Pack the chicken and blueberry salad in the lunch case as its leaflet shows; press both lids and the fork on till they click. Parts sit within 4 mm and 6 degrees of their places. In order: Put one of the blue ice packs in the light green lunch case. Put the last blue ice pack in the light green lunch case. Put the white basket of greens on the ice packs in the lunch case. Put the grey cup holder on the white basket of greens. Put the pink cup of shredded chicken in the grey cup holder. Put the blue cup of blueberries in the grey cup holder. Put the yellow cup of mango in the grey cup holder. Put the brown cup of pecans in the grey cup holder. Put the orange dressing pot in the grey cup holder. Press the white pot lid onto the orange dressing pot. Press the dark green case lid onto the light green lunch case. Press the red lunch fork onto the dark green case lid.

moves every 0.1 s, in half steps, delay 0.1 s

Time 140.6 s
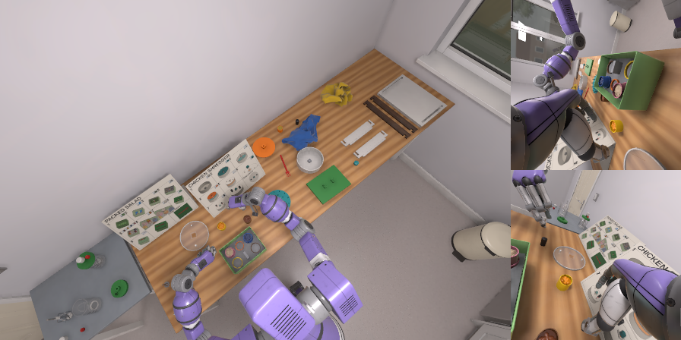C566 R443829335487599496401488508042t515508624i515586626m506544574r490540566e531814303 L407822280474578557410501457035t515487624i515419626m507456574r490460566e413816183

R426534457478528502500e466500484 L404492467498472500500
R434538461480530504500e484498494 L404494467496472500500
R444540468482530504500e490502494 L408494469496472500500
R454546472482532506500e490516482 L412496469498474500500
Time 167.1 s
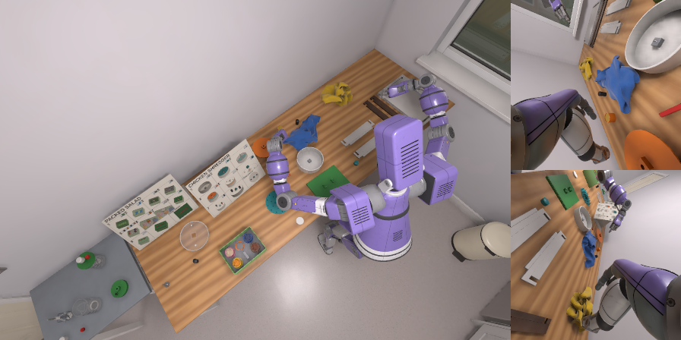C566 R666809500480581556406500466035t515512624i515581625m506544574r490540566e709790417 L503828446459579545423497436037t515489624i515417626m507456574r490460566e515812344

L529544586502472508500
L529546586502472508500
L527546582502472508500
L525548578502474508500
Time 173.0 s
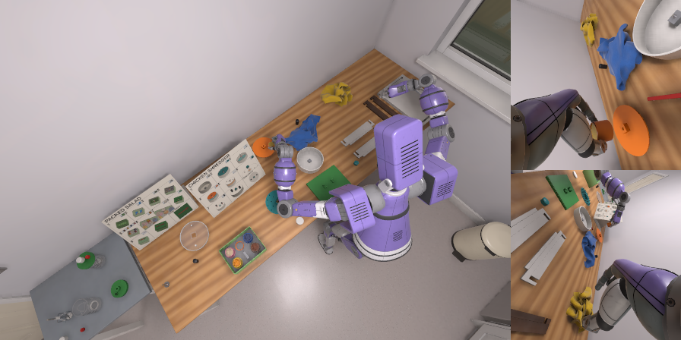C566 R666809500480581556406500466035t515512624i515581625m506544574r490540566e709790417 L496825432436573524456491411020t515478624i515431625m507455562r489457556e515816333

B498500512
B496500526
B495500540
B494501551
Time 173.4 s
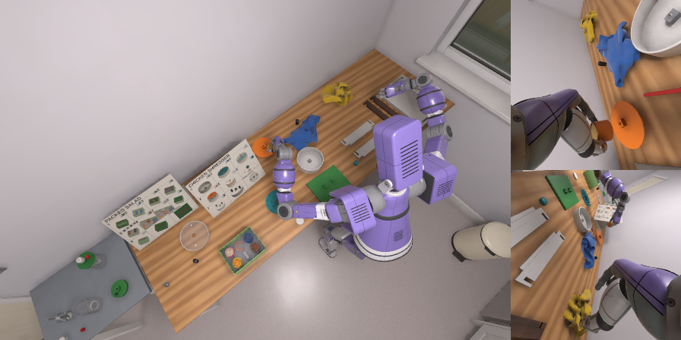C566 R660809501478581555407500463035t515512624i515581625m506544574r490540566e706790419 L493825427435573522459490409020t515478624i515431625m507455562r489457556e515816329

B492501560
B491500568
B491500574
B491500575
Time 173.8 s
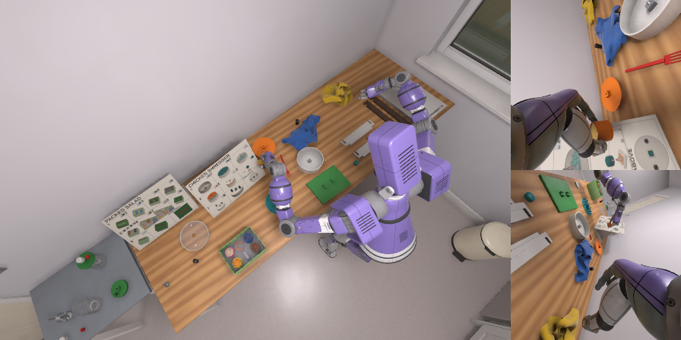C566 R629809501469581550415500447035t515512624i515581625m506544574r490540566e690790428 L478825399432573510475491404020t515478624i515431625m507455562r489457556e518816306

B490500576
B491500572
B491500568
B492500559
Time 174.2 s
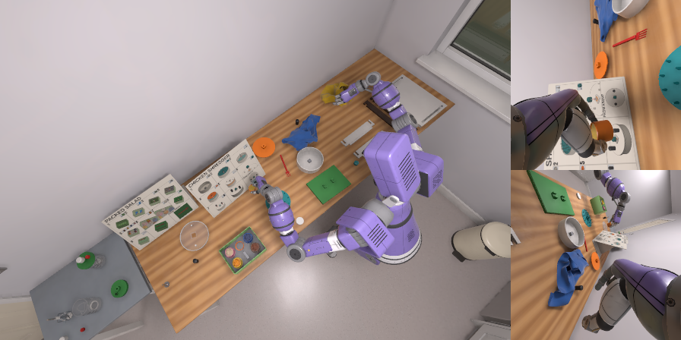C566 R592809493459581542429500429035t515512624i515581625m506544574r490540566e667790436 L467825360431573495497491400020t515478624i515431625m507455562r489457556e526816279

B494500549
L500500500 B496500538
B497500525
B498500512
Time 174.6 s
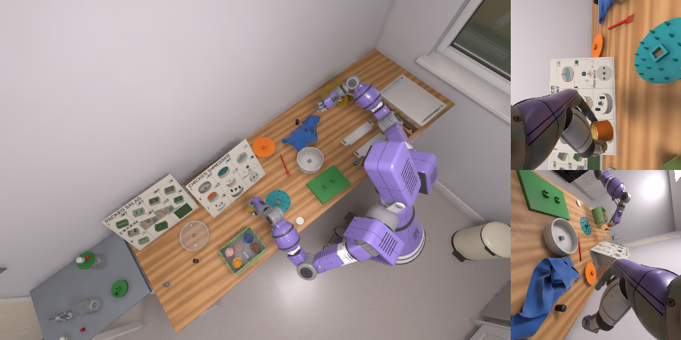C566 R568809483453581535441500420035t515512624i515581625m506544574r490540566e651790439 L465825333433573485513491401020t515478624i515431625m507455562r489457556e536816261

hold
hold
Lt500482496i503517496
hold
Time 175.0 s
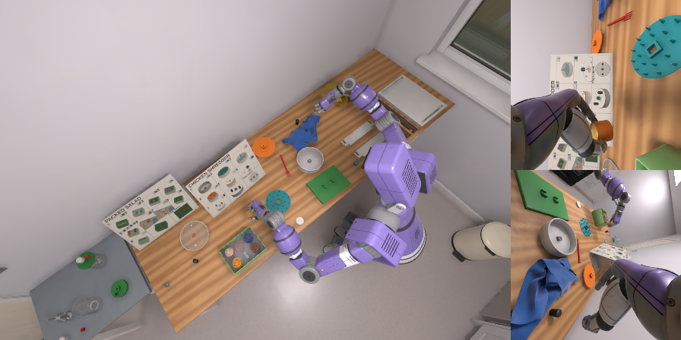C566 R565809482452581534442500418035t515512624i515581625m506544574r490540566e649790439 L465825329433573483515491402020t515478624i515431625m507455562r489457556e537816259

hold
hold
L496500488
L488502474
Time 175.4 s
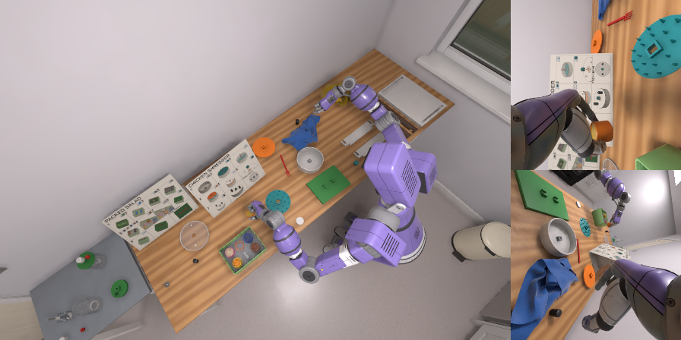C566 R565809482452581534442500418035t515512624i515581625m506544574r490540566e649790439 L465825329433573483515491402020t513478624i516431625m507455562r489457556e537816259

L480502456
L476502442
L471500430502502500500t503483496
L467500422
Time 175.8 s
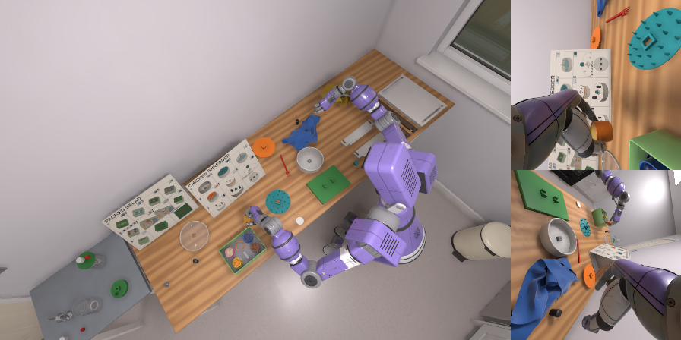C566 R565809482452581534442500418035t515512624i515581625m506544574r490540566e649790439 L461825320433573483515491402020t513478624i516431625m507455562r489457556e539814253

L467502418
L467506418
L469512422502500500500e516488468
L471516432
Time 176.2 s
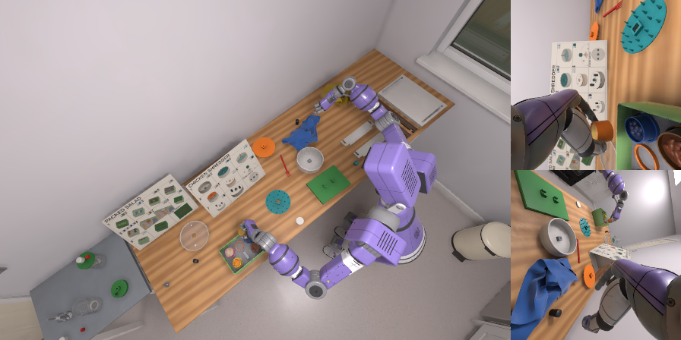C566 R565809482452581534442500418035t515512624i515581625m506544574r490540566e649790439 L454826303433573484514491401020t514478624i516431625m507455562r489457556e542809243

L476518446
L484516460
L492510480
hold
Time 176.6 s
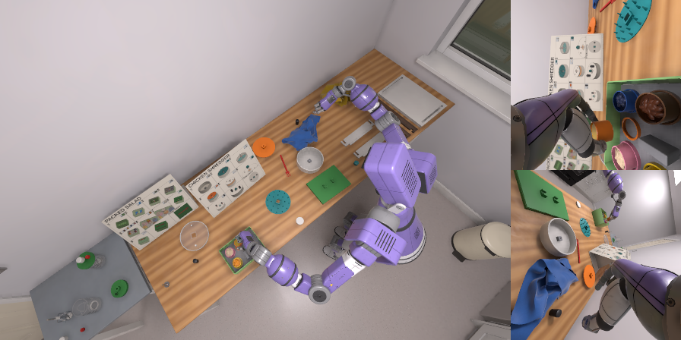C566 R565809482452581534442500418035t515512624i515581625m506544574r490540566e649790439 L449829291433573485514493401020t514478624i516431625m507455562r489457556e544808239

hold
hold
hold
L500500500500502500500t503482496
L500500502
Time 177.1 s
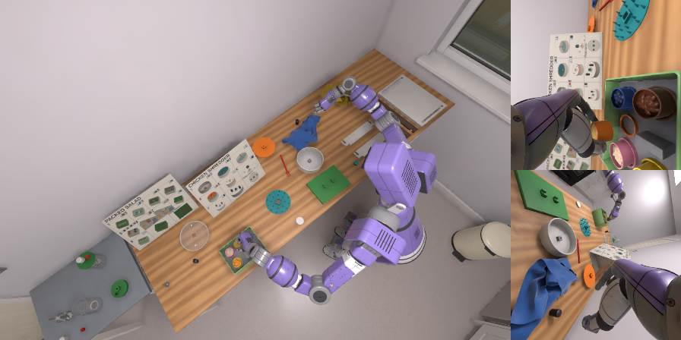C566 R565809482452581534442500418035t515512624i515581625m506544574r490540566e649790439 L449830290433573485514492401020t514478624i516431625m507455562r489457556e544808239

hold
hold
hold
L502518498502500500500
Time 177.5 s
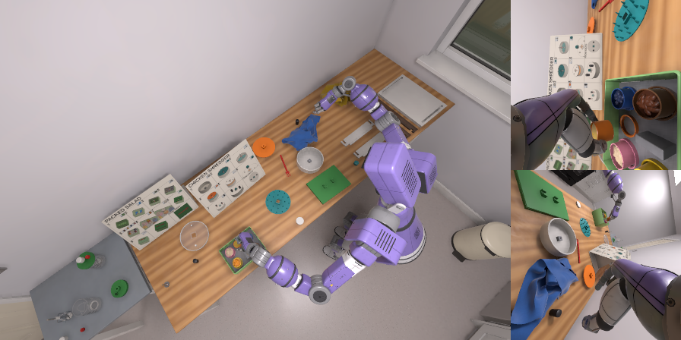C566 R565809482452581534442500418035t515512624i515581625m506544574r490540566e649790439 L449830290433573486513492401020t515478624i516431626m507455562r489457556e544808239

L504536498504500500500
L502550500
L500552500
L500544500
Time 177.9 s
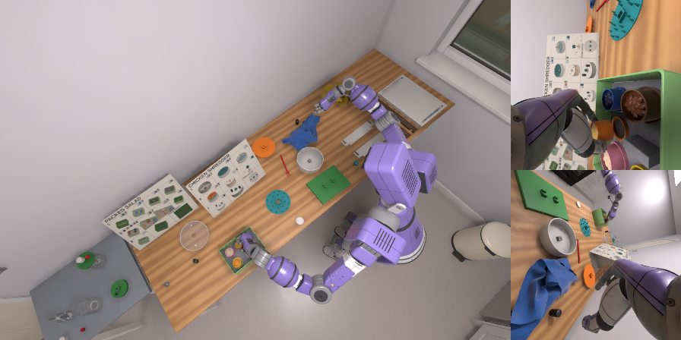C566 R565809482452581534442500418035t515512624i515581625m506544574r490540566e649790439 L449838290433573487513494401020t515478624i516431626m507455562r489457556e546811239

L502530500
L502518498
L500514500
hold
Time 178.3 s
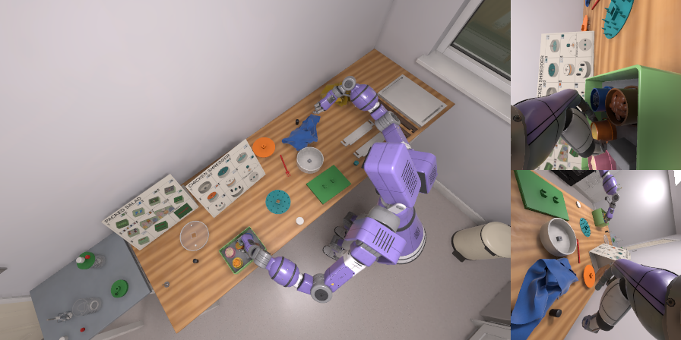C566 R565809482452581534442500418035t515512624i515581625m506544574r490540566e649790439 L449844290433573487513494401020t515478624i516431626m507455562r489457556e547813240

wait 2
L500502500t501491498i500509498
Lt501500500i500501500
Lt500501500i500499500
Lt500501500i501498500
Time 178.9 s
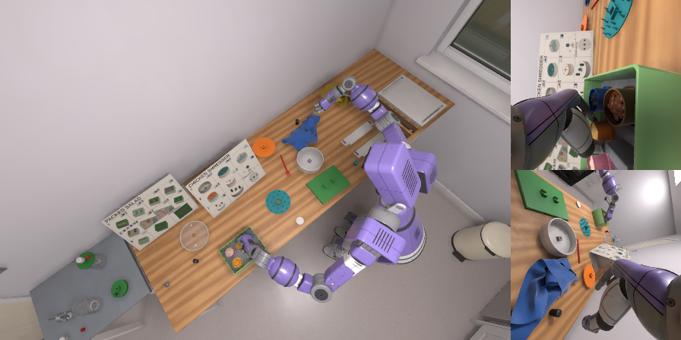C566 R565809482452581534442500418035t515512624i515581625m506544574r490540566e649790439 L449845290433573487513494401022t515479624i515430626m507455562r489457556e547814240

Lt500502500i500498500
Lt500502500i500497500
Lt500506500i500494500m500501504r500501504
Lt500506500m500501506r500501505
Li500497500m499500507r500501505
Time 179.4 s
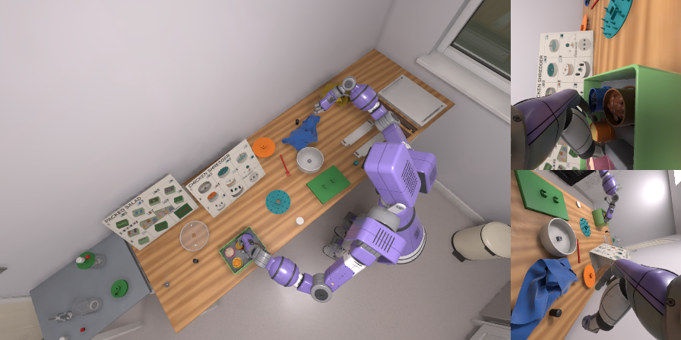C566 R565809482452581534442500418035t515512624i515581625m506544574r490540566e649790439 L449845290433573487513494401028t515483624i515424626m507456565r489458558e547814240

L500496498t501504500m499500506r501501505
L500484498m500500506r501501505
L504470500502502498500t501501500r500501504
L528460508502510494500t500498500m500500502
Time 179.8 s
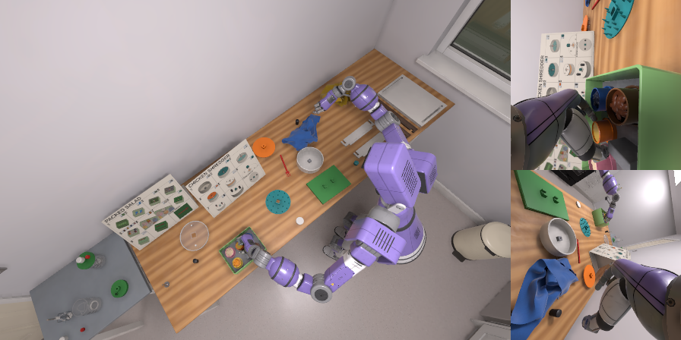C566 R565809482452581534442500418035t515512624i515581625m506544574r490540566e649790439 L449843290433573487513494401033t515487624i515423626m506456573r490459564e547813240

L554460516502518488500t500497500
L576466523504522482500e514486472
L586476525508524478500
L592486527508526476500
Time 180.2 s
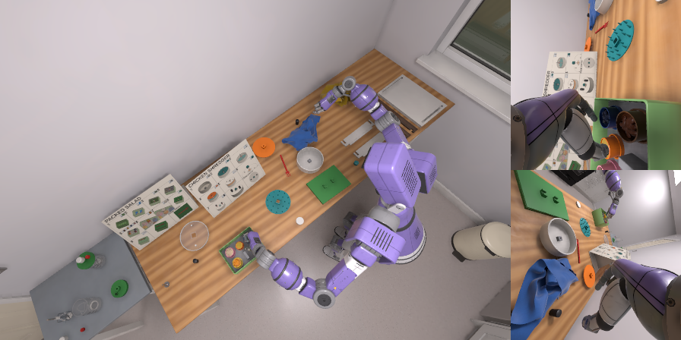C566 R565809482452581534442500418035t515512624i515581625m506544574r490540566e649790439 L462835294439580497499496400030t515485624i515423626m506456574r490460566e549809235

L592490527508526476500
L594496527508526480500
L594500529508526484500
L594506531508528488500
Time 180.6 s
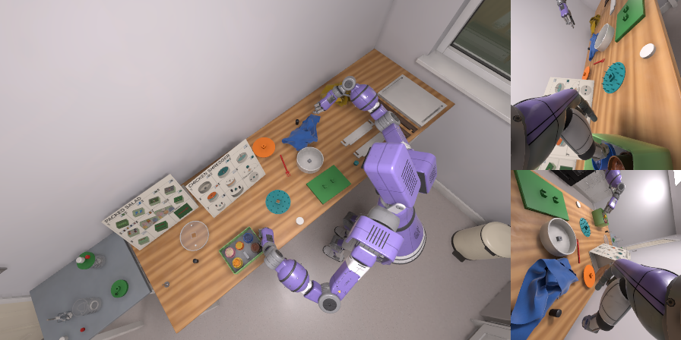C566 R565809482452581534442500418035t515512624i515581625m506544574r490540566e649790439 L482833300452587512481503402030t515485624i515423626m506456574r490460566e554809230

L594512533508528494500
L592518535506528500500
L592522535504528504500
L590526535504528508500
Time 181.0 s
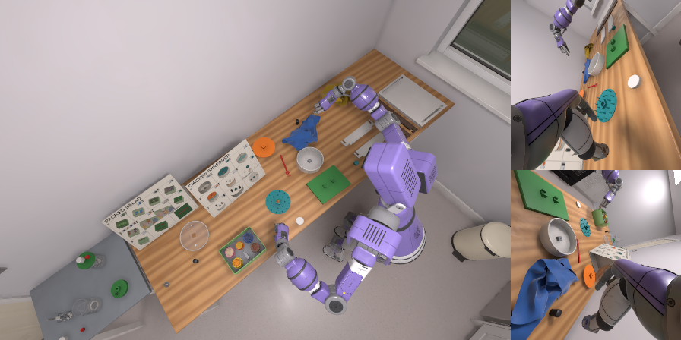C566 R565809482452581534442500418035t515512624i515581625m506544574r490540566e649790439 L502836308458587525462508408030t515485624i515423626m506456574r490460566e561814229

L588530537502528512500
L578530533500526512500
L570530531500524512500
L562532527500522510500
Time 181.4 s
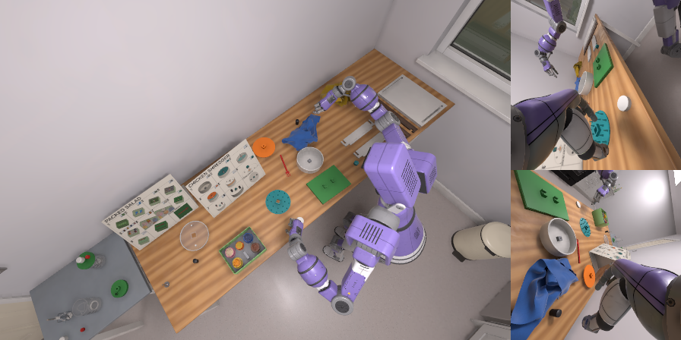C566 R565809482452581534442500418035t515512624i515581625m506544574r490540566e649790439 L520842316456583534444505418030t515485624i515423626m506456574r490460566e570819228

L556532522500520508500
L550532520500518506500
L544532518500516504500
L534528514500512502500
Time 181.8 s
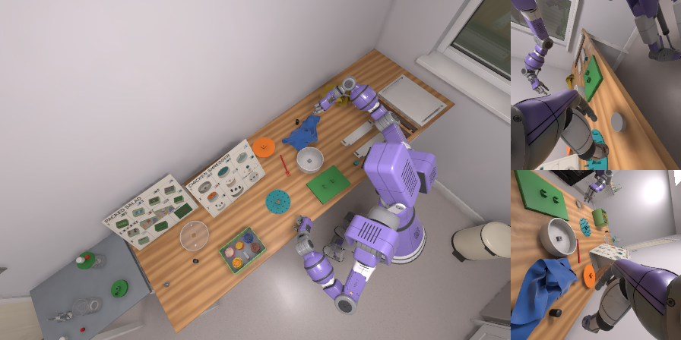C566 R565809482452581534442500418035t515512624i515581625m506544574r490540566e649790439 L531849321457581540432501426030t515485624i515423626m506456574r490460566e576821228

L526522508500510500500
L514510504
hold
hold
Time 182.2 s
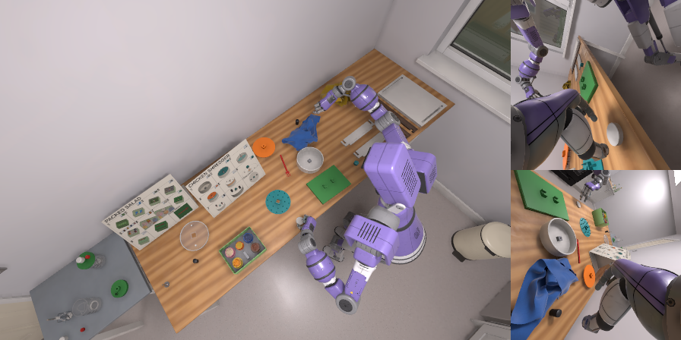C566 R565809482452581534442500418035t515512624i515581625m506544574r490540566e649790439 L536853323459580543428500430030t515485624i515423626m506456574r490460566e578822228

hold
hold
hold
L498500498
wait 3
L498510502t500505500i500494500e504508508
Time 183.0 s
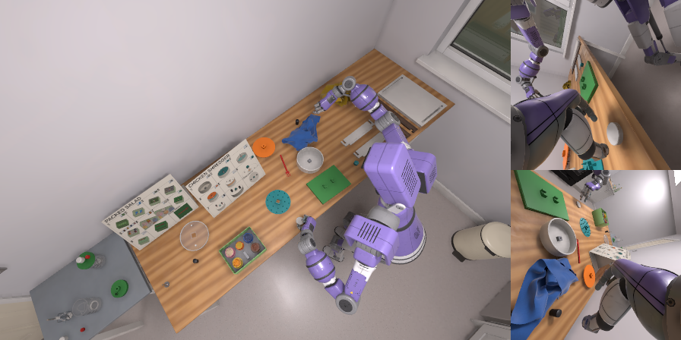C566 R565809482452581534442500418035t515512624i515581625m506544574r490540566e649790439 L536852322459580543428500430030t515485624i515423626m506456574r490460566e577822228

L496520506t500508500i500492500
L496530508498500500500
L496534510498502502500
L494534508
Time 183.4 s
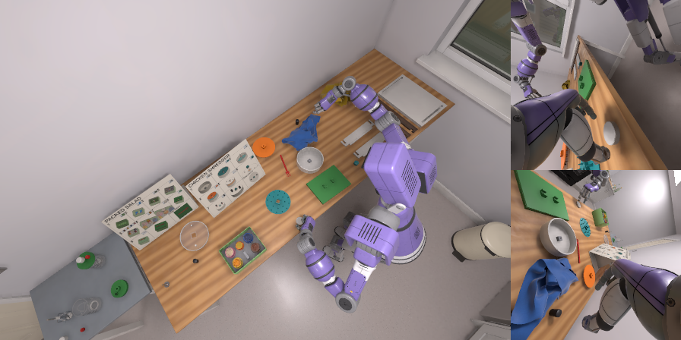C566 R565809482452581534442500418035t515512624i515581625m506544574r490540566e649790439 L535856323459581543428500430040t515491624i515416626m506456574r490460566e578824230

L494530508
L496524504
L498518502
hold
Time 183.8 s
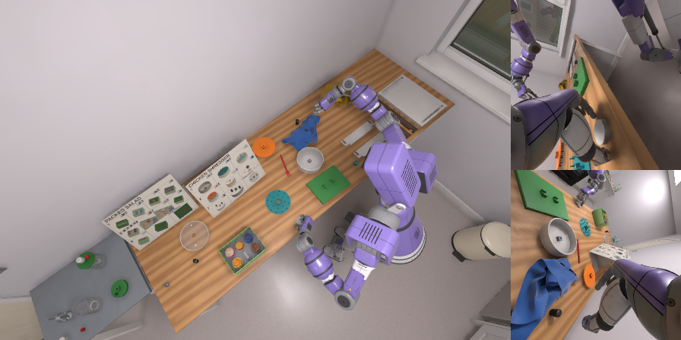C566 R565809482452581534442500418035t515512624i515581625m506544574r490540566e649790439 L534863325459580543428499431042t515492624i515415626m506456574r490460566e578826232

Li500499500
hold
hold
Lt500495500i500504500
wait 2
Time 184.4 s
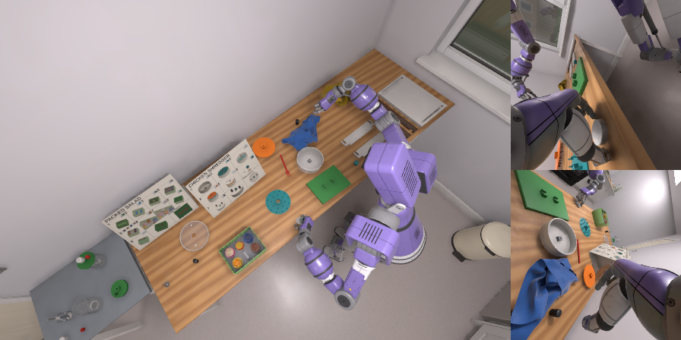C566 R565809482452581534442500418035t515512624i515581625m506544574r490540566e649790439 L534864325459580543427499431040t515491624i514416625m506456574r490460566e578826232

Lt501496500i501505500
Li501505500
Lt501496500
Li501505500
Lt500496500
Lt500496500i500505500
Lt500496500i500505500
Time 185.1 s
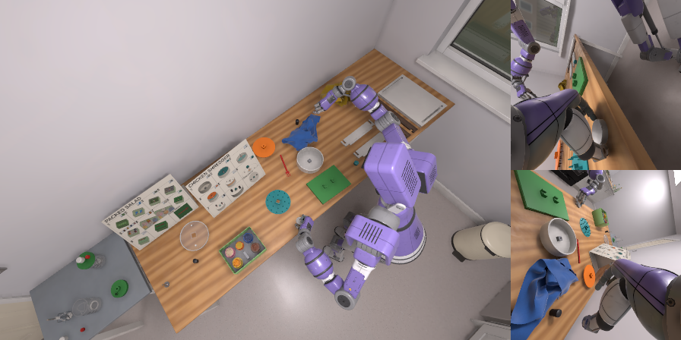C566 R565809482452581534442500418035t515512624i515581625m506544574r490540566e649790439 L534864325459580543428499431032t515485624i514420625m506456574r490460566e578826232

Lt501496500i501505500
Lt501496500i501506500
Lt501496500
Lt501501500i501502500
Lt501495499i501506499
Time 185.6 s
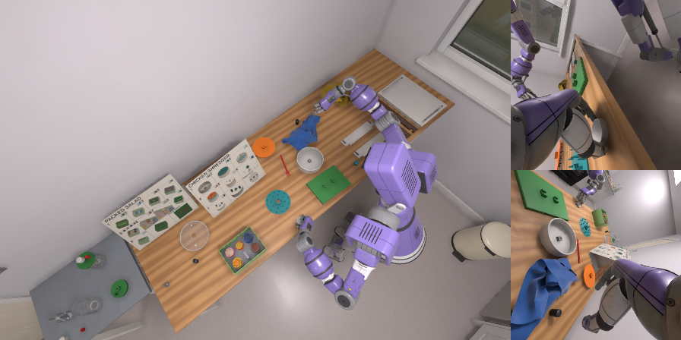C566 R565809482452581534442500418035t515512624i515581625m506544574r490540566e649790439 L534863325459580543428499431026t515481624i514424626m506456574r490460566e578826232

Lt501490498i502512498m500500497r500500497
Lt501485497i502516497
Lm500500497
L498494500i502516497m500500497r500500497
L498480498500498500500m500500497
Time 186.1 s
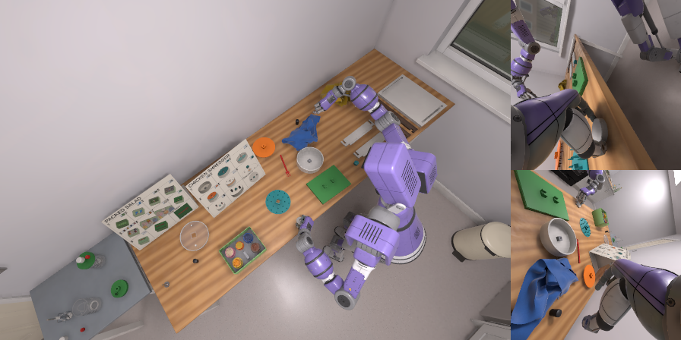C566 R565809482452581534442500418035t515512624i515581625m506544574r490540566e649790439 L534864325459580543428499431024t515479624i514425625m506456571r490459563e578826232

L488462496500494500500m500500497r500500497
L474446490500488500500i502515497m500500497r500499497
L456438482500484500500e480488496
L438436475500482500500m500500497r500499497
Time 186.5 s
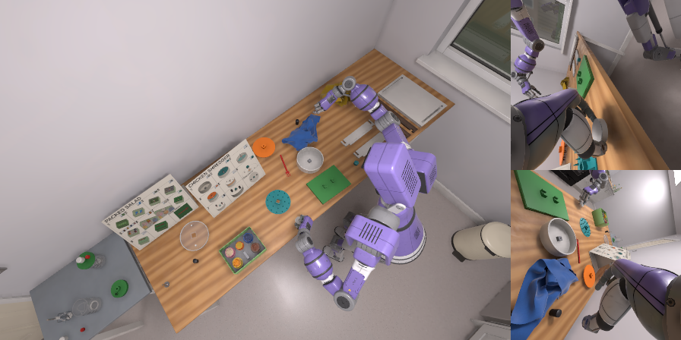C566 R565809482452581534442500418035t515512624i515581625m506544574r490540566e649790439 L531856324457580541431499428024t515480624i515425625m506456567r490459559e576824231

L424440471500482500500
L418444467500480500500
L416452465500480500500m500499498r500499499
L414458465500480500500
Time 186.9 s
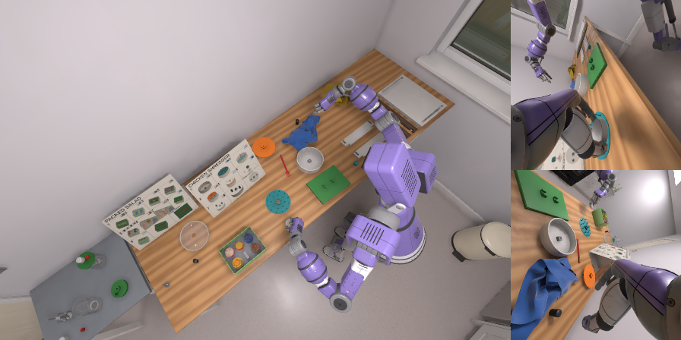C566 R565809482452581534442500418035t515512624i515581625m506544574r490540566e649790439 L516843318452581534441500419024t515480624i515426625m506456564r490458556e569820230

L412462465500480500500
L410466465500480502500
L406468463500480502500
L408474463500480500500
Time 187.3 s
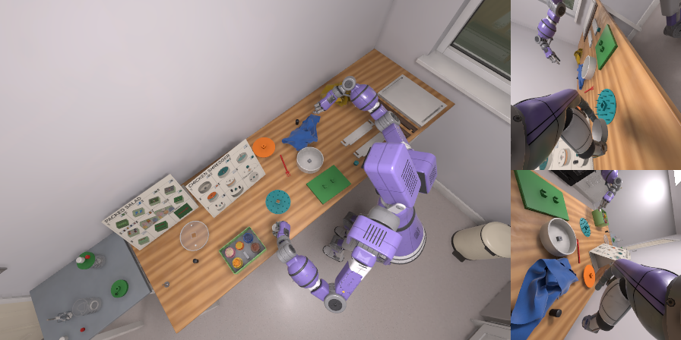C566 R565809482452581534442500418035t515512624i515581625m506544574r490540566e649790439 L497835310447580527454500411024t515480624i515426625m506455563r490457556e560815230

L408480463500480500500
L406484461500480502500
L404490461500478502500
L406498463500480502500
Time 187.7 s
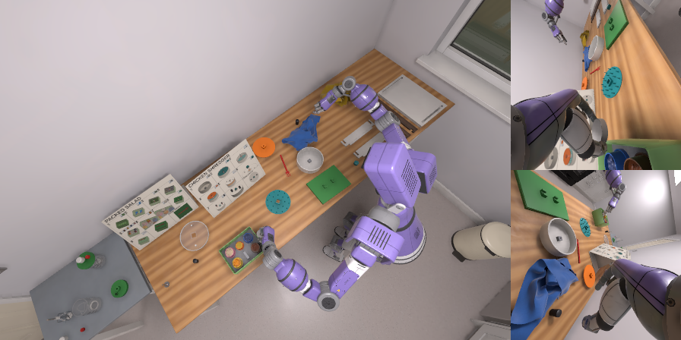C566 R565809482452581534442500418035t515512624i515581625m506544574r490540566e649790439 L476830301444581519467500406024t515480624i515426625m506455563r490457556e551810233

L408504463498480502500t502486498
L414510465498482502500
L428516471500484500500
L446518480500488500500
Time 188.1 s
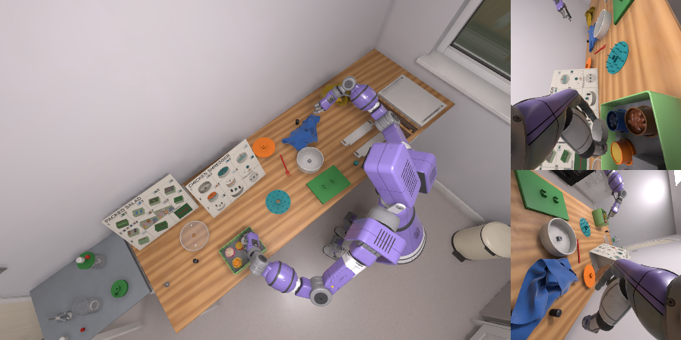C566 R565809482452581534442500418035t515512624i515581625m506544574r490540566e649790439 L457830293442580511481500402024t515480624i515426625m506455563r490457556e543806238

L466514488498492502500
L486508496
L498502500500498502500t501488498i501512498
L500500500t501492499i501507499
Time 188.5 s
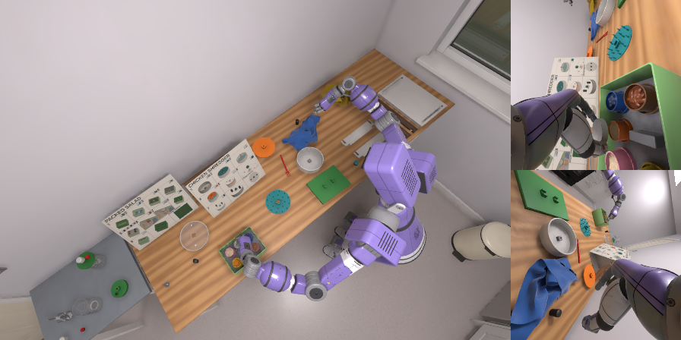C566 R565809482452581534442500418035t515512624i515581625m506544574r490540566e649790439 L449833290441580507487499401024t515480624i515426625m506455563r490457556e540806242

Lt501494499i500506499m500500501r500500501
L500510500m500500502
L502528498t500493499i500507499
L502536496t500491498i501509499
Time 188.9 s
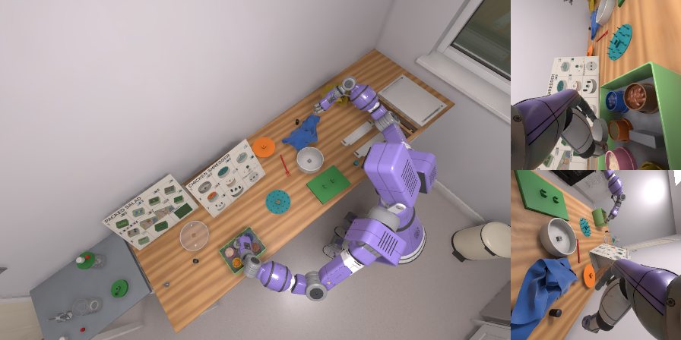C566 R565809482452581534442500418035t515512624i515581625m506544574r490540566e649790439 L449834290441580507487499401025t516481624i515425625m506455563r490457557e540806242

L502530498t500489498i501510499m500500499
L500520500t501488498i502512498r500500499
L500516500t501487498i502513498
L500512500t501489498i502512498m500500499
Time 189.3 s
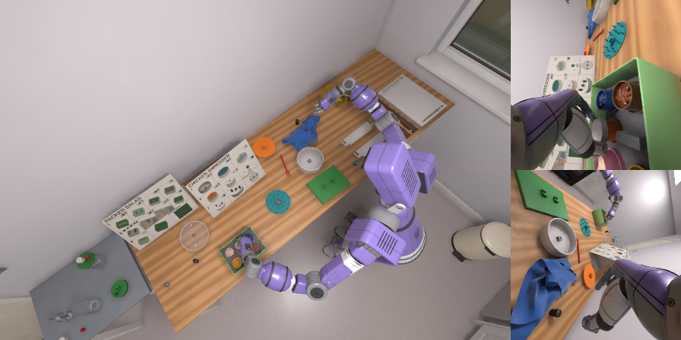C566 R565809482452581534442500418035t515512624i515581625m506544574r490540566e649790439 L449840289440580507487499401025t516480624i515425625m506455564r490457557e541809243

Lt500493499i501507499
Lt500494499i500506499m500500501r500500501
hold
Lt501492499i501508499
Lt501484497i502516497m500500501r500501501
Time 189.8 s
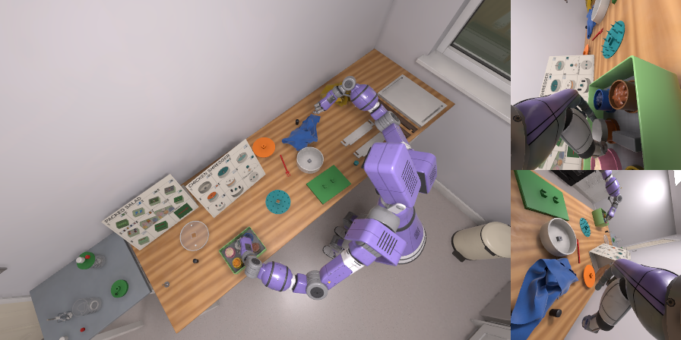C566 R565809482452581534442500418035t515512624i515581625m506544574r490540566e649790439 L449841289440580507487499401025t515480624i514425625m506455564r490457557e541809243

Lt503472492i504527492
L500502500t504460485i506539485
L498506500t503468490i504532490m500500499r500499499
L498510500t502476494i503524494m500500497r500499498
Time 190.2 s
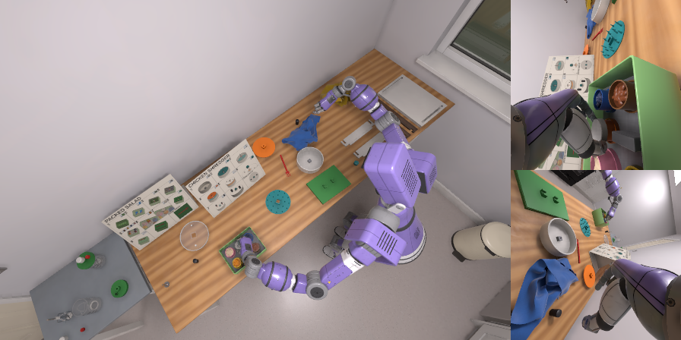C566 R565809482452581534442500418035t515512624i515581625m506544574r490540566e649790439 L449842289440580507487499401023t515479624i514426625m506455565r490458557e541809243

L498512500t503478495i504522495
L498514500498500498500t504473493i505527493m500500499r500499499
L498516500t504469490i505531490
L498518500t505465488i505535488
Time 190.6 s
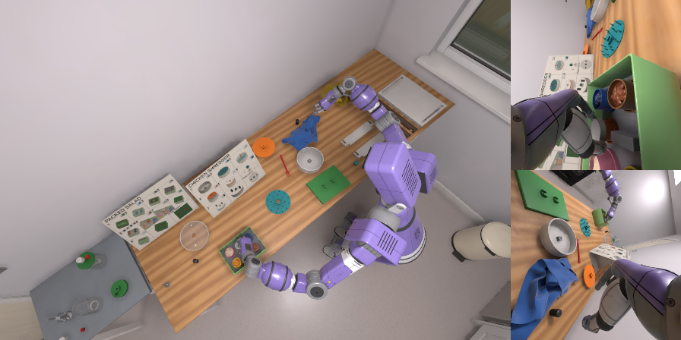C566 R565809482452581534442500418035t515512624i515581625m506544574r490540566e649790439 L449842289440580507488499401023t514479624i515426625m506455562r490457555e541810244

Lt506462485i506539485
L500510500t507458482i507542482
L502502500
L502500500
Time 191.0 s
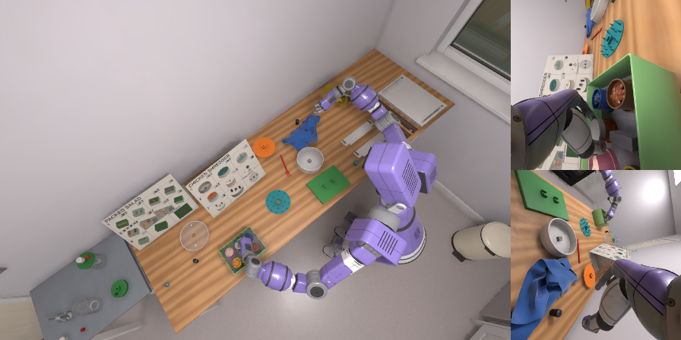C566 R565809482452581534442500418035t515512624i515581625m506544574r490540566e649790439 L449843289440580507488499401022t514478624i514426625m506455562r490456555e541810244

L502500500t506459483
hold
hold
Lt504462485i506540484
Lt502480495i503522495
